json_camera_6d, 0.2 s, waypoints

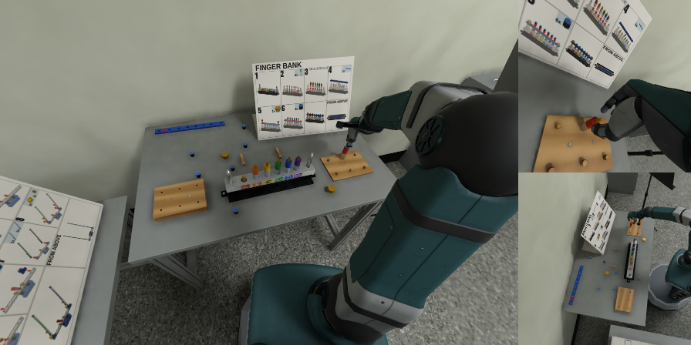R 333 -113 749, -1 61 79, 31 -75 58, 15, tips 15 26 124, 15 68 125, 6 43 74. Base. Head 5 53. Camera 1424, 0 -61 -79
{"arm": {"position": [0.333, -0.113, 0.749], "rotation": [-0.949, -0.252, 0.189, 0.314, -0.749, 0.583], "gripper": 0.015, "thumb": [0.015, 0.026, 0.124], "index": [0.015, 0.068, 0.125], "middle": [0.006, 0.043, 0.074]}, "base": [0.000, 0.000, 0.000], "head": [0.079, 0.919]}

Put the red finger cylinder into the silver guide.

{"arm": {"position": [0.338, -0.095, 0.774], "rotation": [-0.948, -0.251, 0.195, 0.318, -0.755, 0.573], "gripper": 0.015, "thumb": [0.015, 0.026, 0.124], "index": [0.015, 0.068, 0.125], "middle": [0.006, 0.043, 0.074]}, "base": [0.000, 0.000, 0.000], "head": [0.079, 0.919]}
